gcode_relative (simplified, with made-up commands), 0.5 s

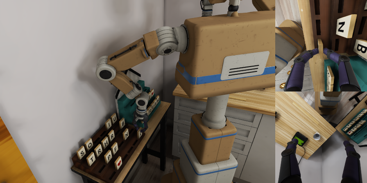R 397 -101 1304, 0 0 -100, 0 100 0, 126, tips 0 -74 146, 0 74 147. L 132 401 870, 9 11 -99, 61 78 14, 9, tips 0 13 146, 0 -13 146. Base. Camera -705 515 1646, 85 -12 -51, -18 -98 -6

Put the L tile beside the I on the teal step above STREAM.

T2 G91 G1 X6.8 Y-1.7 Z46.0 A0.0 B0.0 C0.0 S0.0
T2 M100 (thumb) 0.0 -6.9 -3.6
T2 M100 (index) 0.0 9.2 -4.6
